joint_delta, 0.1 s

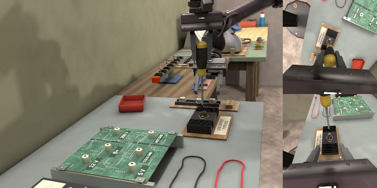R joints 31 67 -57 104 -43 19 -147, 429 -155 90, 11 78 -62, 99 -14 1, 60. L joints 130 -9 -131 95 -40 36 -69, 442 -61 224, 0 0 -100, 99 11 0, 31. Torso joints 731. Base. Camera 421 832 397, 21 -93 -30, -98 -20 -8

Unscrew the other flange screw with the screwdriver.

L494502502500495494201470 B500500500
